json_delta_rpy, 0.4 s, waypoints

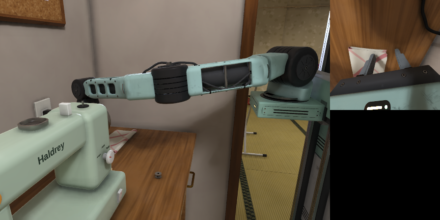R 883 -47 21, 0 0 -100, 94 34 0, 55. Camera 449 660 400, 20 -94 -29, -98 -21 0

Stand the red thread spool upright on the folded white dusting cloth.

{"arm": {"position": {"x": -3.5, "y": 2.7, "z": 31.1}, "rotation": {"roll": 0.3, "pitch": 0.0, "yaw": -0.2}}}
